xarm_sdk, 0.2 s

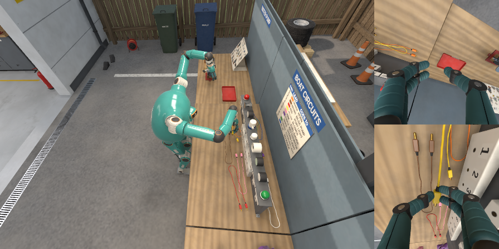R 507 -105 937, 10 -20 -98, 99 9 8, 8, tips 0 -12 145, 12 12 146, -12 12 146. L 337 371 1155, 21 7 -97, -35 94 -1, 28, tips 0 23 145, 12 -22 146, -12 -22 146. Base. Camera 261 -1024 2197, -10 61 -78, 99 7 -7
right.set_servo_cartesian([507.2, -104.6, 936.9, 175.3, 11.9, 94.2])
right.set_gripper_position(51)
right.move_thumb(0.0, -12.4, 144.6)
right.move_index(11.5, 12.2, 146.0)
right.move_middle(-11.5, 12.3, 145.9)
left.set_servo_cartesian([337.0, 370.6, 1155.1, -179.6, 12.9, -159.7])
left.set_gripper_position(190)
left.move_thumb(0.0, 23.1, 145.2)
left.move_index(11.5, -22.1, 146.3)
left.move_middle(-11.5, -22.1, 146.3)
base.move(0.0, 0.0, 0.0)

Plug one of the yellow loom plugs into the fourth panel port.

right.set_servo_cartesian([495.8, -119.3, 1001.1, 169.6, 12.1, 95.0])
right.set_gripper_position(0)
right.move_thumb(0.0, 13.6, 130.6)
right.move_index(11.5, -7.8, 137.0)
right.move_middle(-11.5, -7.7, 136.9)
left.set_servo_cartesian([336.9, 370.4, 1154.7, -179.7, 12.9, -159.7])
left.set_gripper_position(192)
left.move_thumb(0.0, 22.6, 144.8)
left.move_index(11.5, -22.4, 146.4)
left.move_middle(-11.5, -22.4, 146.4)
